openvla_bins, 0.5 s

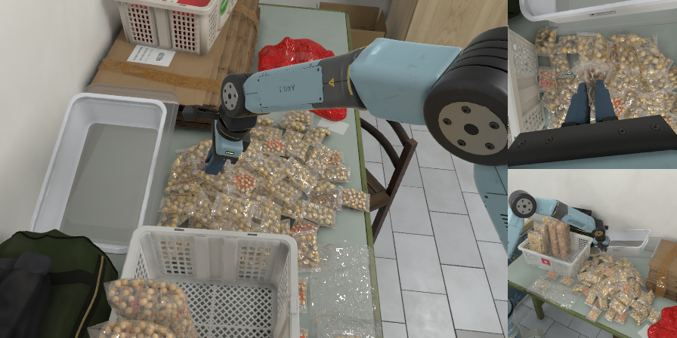R -91 -8 999, -37 58 73, -9 -80 59, 14. Camera 936, 5 -68 -73

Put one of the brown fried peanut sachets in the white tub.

32 120 127 135 136 136 35
